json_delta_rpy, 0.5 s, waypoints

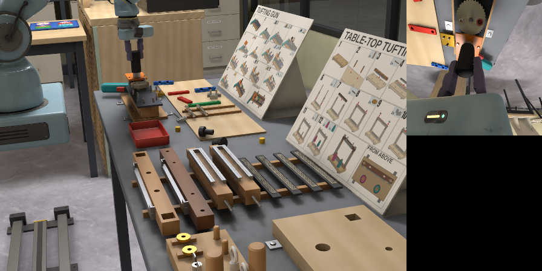R 399 302 897, 0 0 -100, -93 -38 0, 29. Base. Camera 177 -1373 1218, 24 91 -33, 96 -27 -4

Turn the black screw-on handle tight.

{"arm": {"position": {"x": 2.5, "y": 15.6, "z": -0.1}, "rotation": {"roll": -0.2, "pitch": 0.7, "yaw": -65.6}, "grip": 0.26}, "base": {"forward": 0.0, "left": 0.4, "turn_left": 0.0}}
